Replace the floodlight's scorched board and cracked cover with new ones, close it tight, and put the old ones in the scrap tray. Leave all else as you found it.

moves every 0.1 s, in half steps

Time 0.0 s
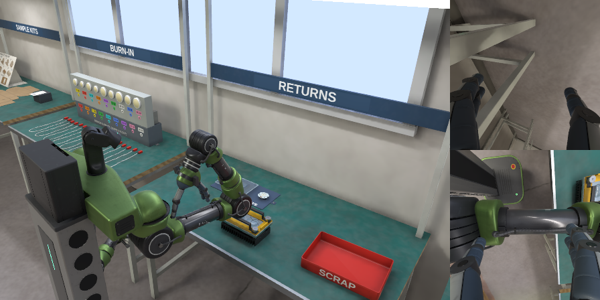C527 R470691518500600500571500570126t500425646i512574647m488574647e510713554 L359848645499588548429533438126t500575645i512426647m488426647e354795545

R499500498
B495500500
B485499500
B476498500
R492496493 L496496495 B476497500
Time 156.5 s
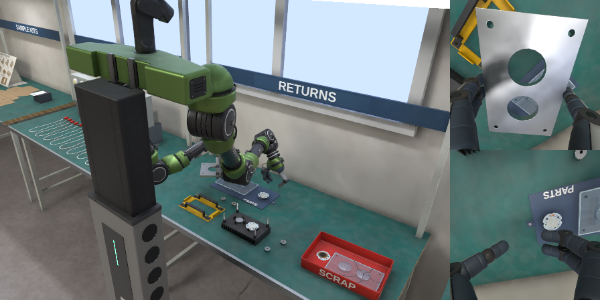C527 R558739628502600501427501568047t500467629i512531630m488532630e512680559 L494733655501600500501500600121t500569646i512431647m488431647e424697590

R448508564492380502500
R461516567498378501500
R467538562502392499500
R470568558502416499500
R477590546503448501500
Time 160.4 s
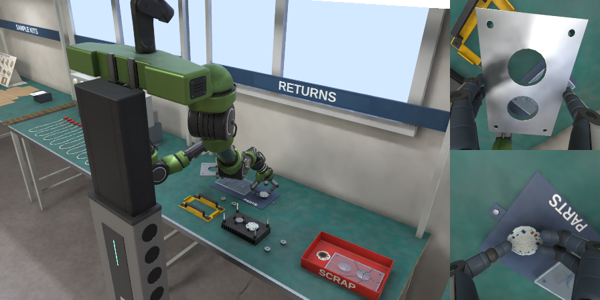C527 R550764643501600500400501491037t500473629i512530631m488525630e508678564 L494733655501600500501500600121t500569646i512431647m488431647e424697590

R499468498
R499474498t500504499
hold
hold
hold
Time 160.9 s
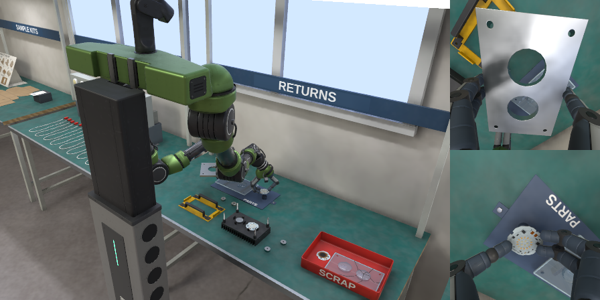C527 R550760643501600500400501491036t500473629i512530631m488523629e507679562 L494733655501600500501500600121t500569646i512431647m488431647e424697590

hold
R498470496
R497438495
R493400486
R485384472
R464402437
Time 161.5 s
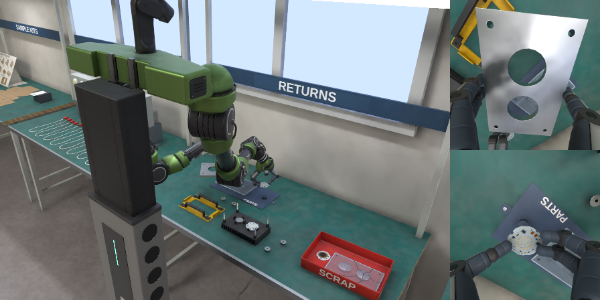C527 R549747642501600500400501491036t500473629i512530631m488523629e505683557 L494733655501600499501501600121t500569646i512431647m488431647e424697590

R445436402501500502500
R428470375501498502500
R422488362503498501500
R420496359
R420500359
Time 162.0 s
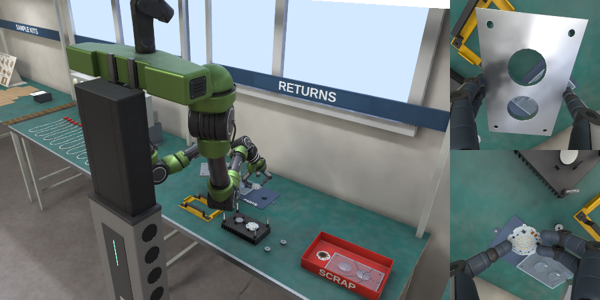C527 R536738619501600502401501490036t500473629i512530631m488523629e497696533 L494732655501600499501501600121t500569646i512431647m488431647e424697590

R421502360501500502500
R420504363501498502500
R426518371501498502500
R434534383501498502500
R453556418
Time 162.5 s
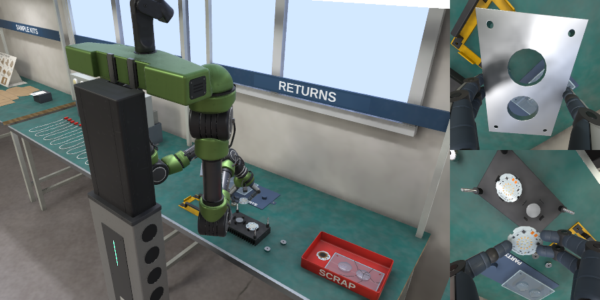C527 R520741592501600503401501489036t500473629i512530631m488523629e490700504 L494732655501600499501500600121t500569646i512431647m488431647e424697590

R473568451
R488562479
R497546493
R497526499
hold
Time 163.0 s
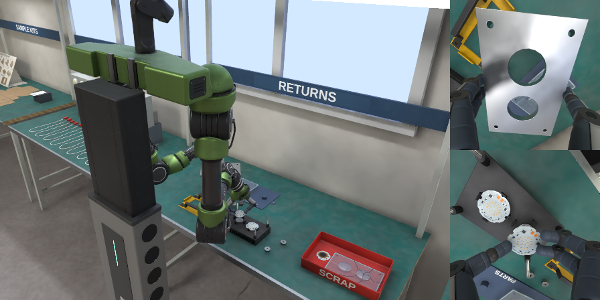C527 R517752586500600503401500489036t500473629i512530631m488523629e489699496 L495733655501600499501500600121t500569646i512431647m488431647e424697590

R497504499
hold
R499500498
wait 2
R499502498501500502500
R500506500502500508500
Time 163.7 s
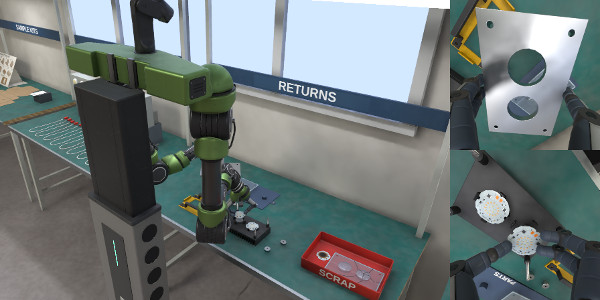C527 R516753586500600503401500488036t500473629i512530631m488523629e489699496 L495733655501600500501500600121t500569646i512431647m488431647e424697590

R502510499501500513500
R502512499502500514500
R502514499503500512500
R499514498
R499514498
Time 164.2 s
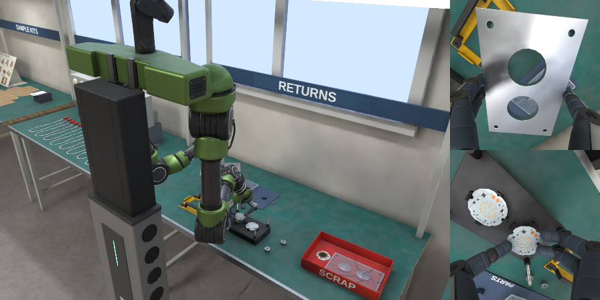C527 R517755586492600505401492488036t500473629i512530631m488523629e488699496 L495733655501600500501500600121t500569646i512431647m488431647e424697590

R499512498
R499512498
R497510499 Li500524504m500519503
R497510499
R497508499
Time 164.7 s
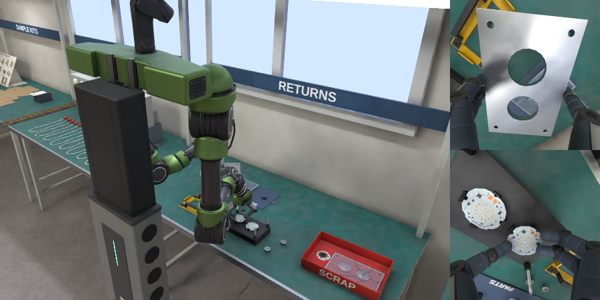C527 R517758586491599505401492488036t500473629i512530631m488523629e488699496 L495732655501600500501500600121t500570646i512431647m488431647e424697590

R499508498
R499506498
R499506498
hold
hold
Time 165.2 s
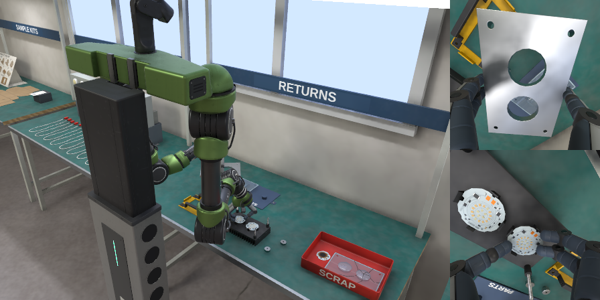C527 R517760586491599505401492488036t500473629i512530631m488523629e488699496 L495732655501600500501500600121t500570646i512431647m488431647e424697590

hold
Rt500503499i500495499
Rt500501500i500498500
Rt500499500i500501500m500501500
Rt500498500i500502500m500502500
Rt500496500i500504502m500504500
Rt500495500i500505503m500505500
Ri500501500
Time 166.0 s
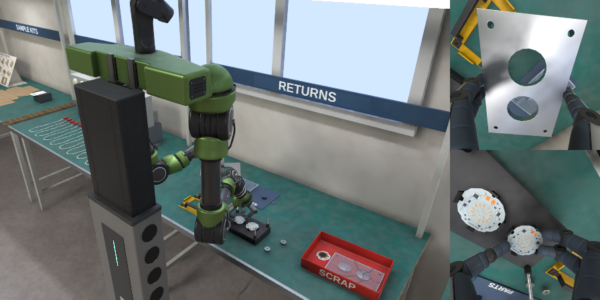C527 R517760586491599505401492488043t500470629i512533633m488526630e488699496 L495733655501600500501500600121t500570646i512431647m488431647e424697590

Ri500499498m500505500
Rm500504501
R499496498
R499490498t500499501
R499482498
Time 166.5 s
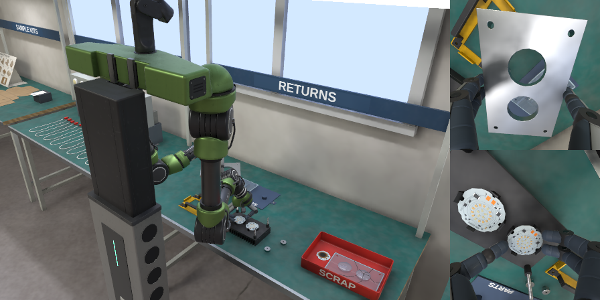C527 R517759586491599505401492488047t500467629i512532631m488531630e488699496 L495732655501600500501500600121t500570646i512431647m488431647e424697590

R499476498
R499472498
R499468498498500501500
R498472501
R498480501
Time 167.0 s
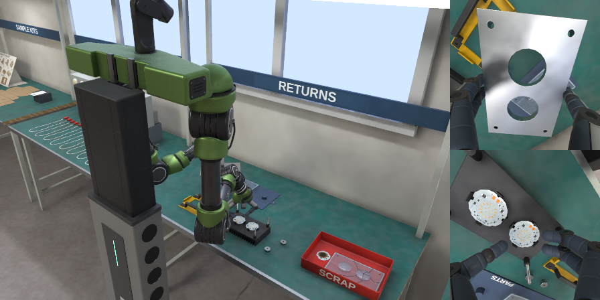C527 R517754586491599505401492488048t500467630i512532631m488531631e488699496 L495732655501600500501500600121t500570646i512431647m488431647e424697590

hold
hold
hold
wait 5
R498470501 L510500469500506500500
R501438497500502500500 L522502439500516500500
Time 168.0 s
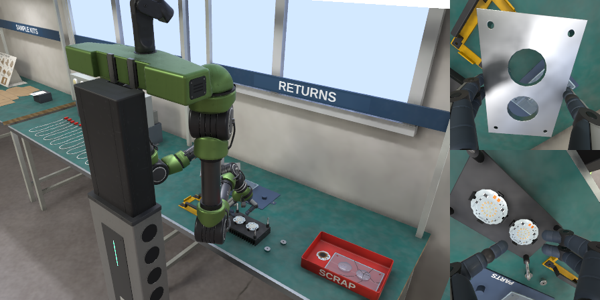C527 R517752586491599504401492488048t500467630i512532631m488531631e488699496 L495733654501600500502500600121t500570646i512431647m488431647e424697590

R513404485502508499500 L536502399500526500500
R531394468500516500500 L547504374500532500500
R568418448500532500500 L553504358498536501500
R604452434500544500500 L556506352498540501500
R626480421500552500500 L557506349497540499500
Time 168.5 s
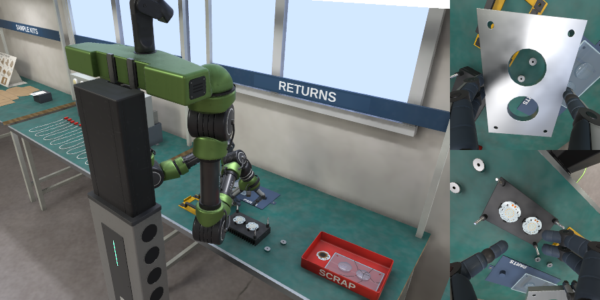C527 R526735579492599506400491503048t500467630i512532631m488531631e487699497 L504734630500600500523500597121t500570646i512431647m488431647e422698583

R631492412499554498500 L557506349499540498500
R624494402497554499500 L557506349499540498500
R617496392497554499500 L555506350498540501500
R608496381499554498500 L556506352498540501500
R599496372499554498500 L553510358498538501500
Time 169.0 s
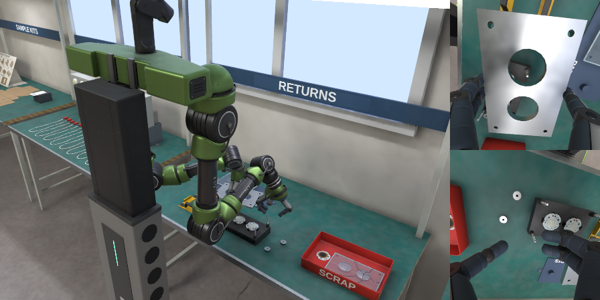C527 R552734559494599509409491540048t500467630i512532631m488531631e484699499 L516735599499600500550501586121t500570646i512431647m488431647e424698579

R585496365499556498500 L545524379497532499500
R574494366497554499500 L534536407497524499500
R561494385497548499500 L520540444499516498500
R551496412496538497500 L508534474499508498500
R536498445496526497500 L501524493
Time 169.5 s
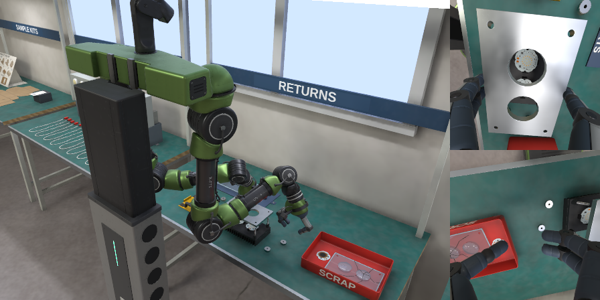C527 R567733534497599511429491570048t500467630i512532631m488531631e483699502 L524742581499600500564501577121t500570646i512432647m488431647e427697576

R520500468 L497514499
R508498485499508498500 L497506499
hold
hold
R499498498500500500500
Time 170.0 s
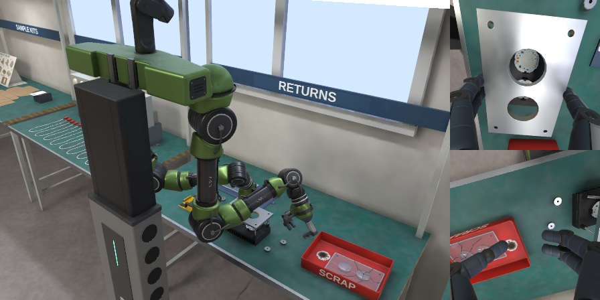C527 R570733530499599510434492575048t500467630i512532631m488531631e484699503 L524744580500600499564501577121t500570646i512432647m488431647e427697576

hold
hold
hold
R496498502
hold
L496500502t500477504i500522504m500520504
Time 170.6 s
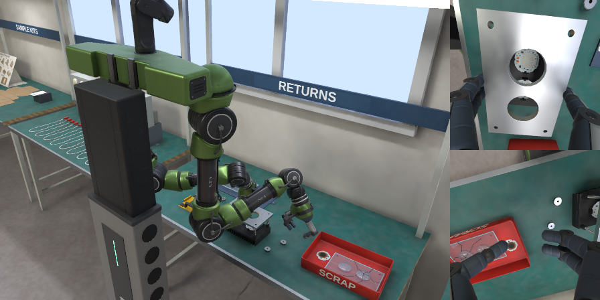C527 R570733530499599510434492575048t500467630i512532631m488531631e484699503 L524744580500600499564501577121t500570646i512432647m488431647e427697576

L496504502501500502500
L496510502
L496512500
L496512500
L496512500
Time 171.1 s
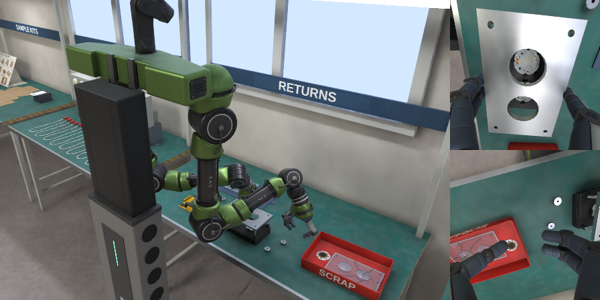C527 R570733530499599510434492575048t500467630i512532631m488531631e484699503 L523746581499600499564501577121t500570645i512431647m488431647e427697576

L497512499
L498514501
L498514501
L498514501
L497512499
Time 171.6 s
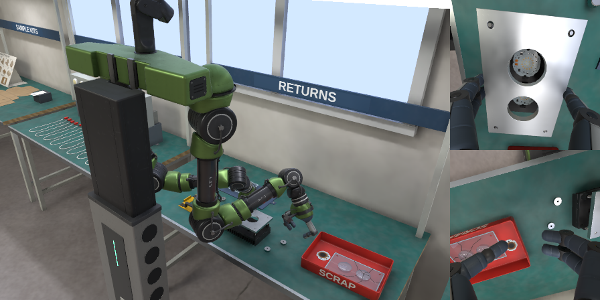C527 R570733530499599510434492575048t500467630i512532631m488531631e484699503 L523749581499600499564501577121t500570645i512431647m488431647e427697576

L497512499
L497512499
L497514499
L497514499
L497512499
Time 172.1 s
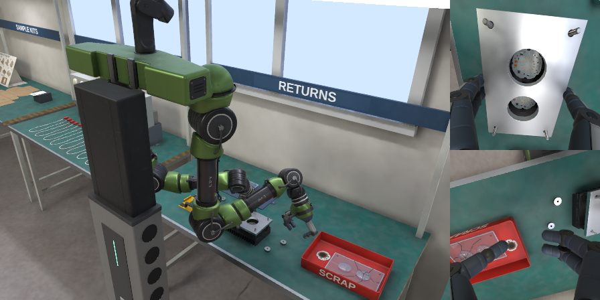C527 R570733530499599510434492575048t500467630i512532631m488531631e484699503 L523752581499600499564501577121t500570645i512431647m488431647e427697576

L498512501
L498512501
L498512501
L497510499
hold
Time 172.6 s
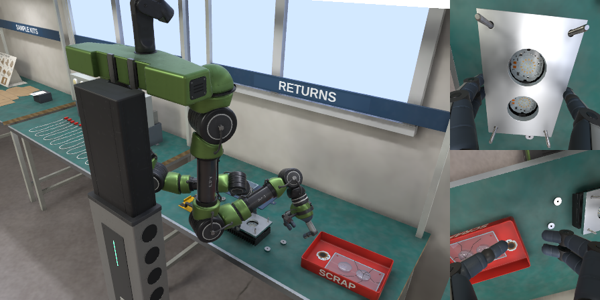C527 R570733530499599510434492575048t500467630i512532631m488531631e484699503 L523755581499600499564501577121t500570645i512431647m488431647e427697576

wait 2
Lt500483504i500517504m500515504
L498494501t500494502i500505502m500505502
L498488501t500501500i500499500m500499500
L498476501t500502500i500498500m500498500
L497456499t500503500i500497500m500497500
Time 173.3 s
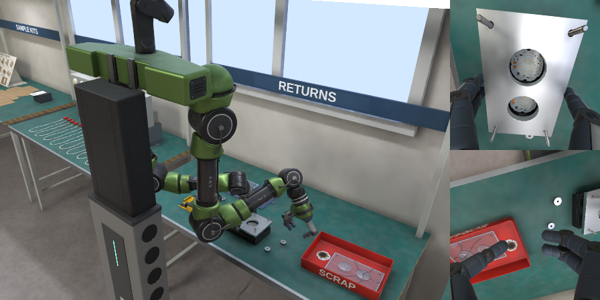C527 R570733530499599510434492575048t500467630i512532631m488531631e484699503 L523754581499600499564501577126t500572645i512429647m488429647e427697576

R497498499 L496436506t500503500m500497500
L495418531i500498500
L493412565
L489432609
L485462642
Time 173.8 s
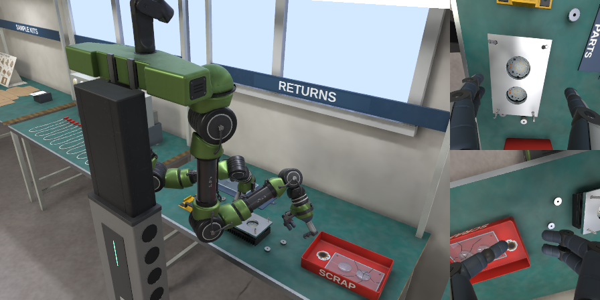C527 R570733530499599510434492575048t500467630i512532631m488531631e484699503 L523739589499600499564501577126t500575645i512426647m488426646e427697577

L482486663
L482496672
L482498674
L482498674
L484498673
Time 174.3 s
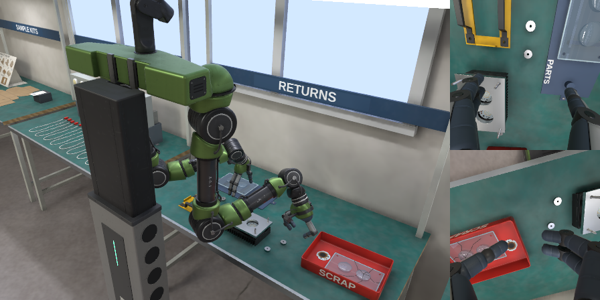C527 R570733530499599510434492575048t500467630i512532631m488531631e484699503 L520738624498600499564502577126t500575645i512426647m488426646e428697585

L484498673
L484500673
L483504670
L484526658501500497500
L485552637
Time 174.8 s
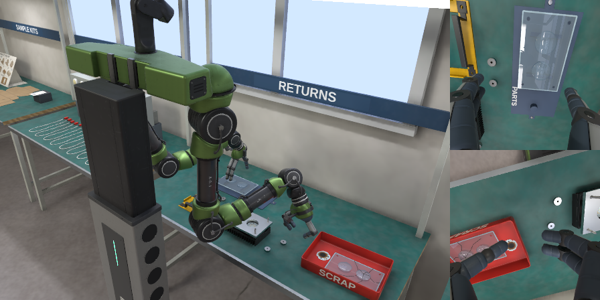C527 R570733530499599510434492575048t500467630i512532631m488531631e484699503 L517739660499600499564502577126t500575645i512426647m488426646e436692598

L488572592
L494576547
L495560513
L497540499
L499520498
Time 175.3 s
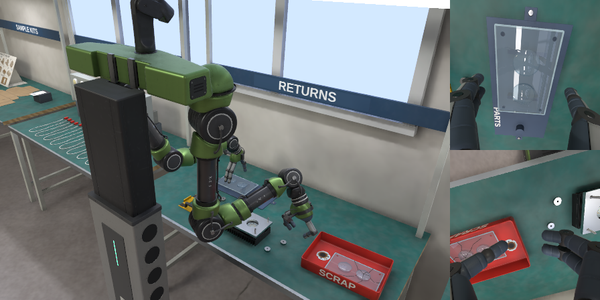C527 R570733530499599510434492575048t500467630i512532631m488531631e484699503 L516752672499600499564501577126t500575645i512426647m488426646e438690604

hold
hold
hold
hold
L498518496
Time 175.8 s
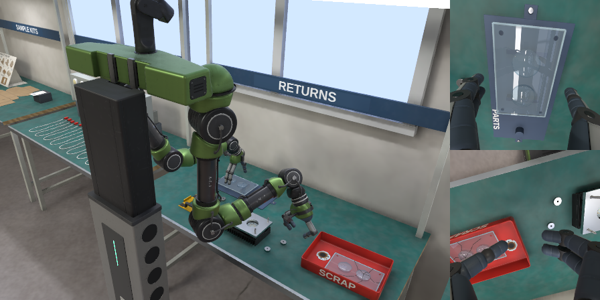C527 R570733530499599510434492575048t500467630i512532631m488531631e484699503 L516753672500600499564501577126t500575645i512426647m488426646e438690604

L498538496
L498550496
L499544498
L500534500
L500522500
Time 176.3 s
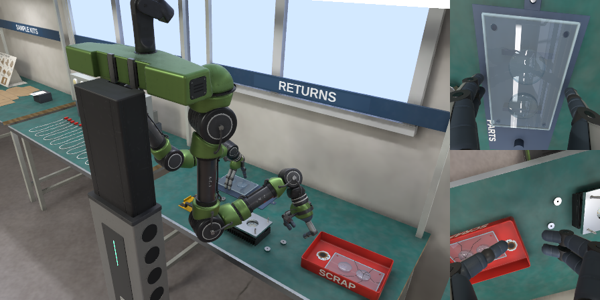C527 R570733530499599510434492575048t500467630i512532631m488531631e484699503 L516762672499600499564501577126t500575645i512426647m488426646e439689605

L499512498
hold
hold
L497500499
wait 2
Lt500494501i500505500m500505500
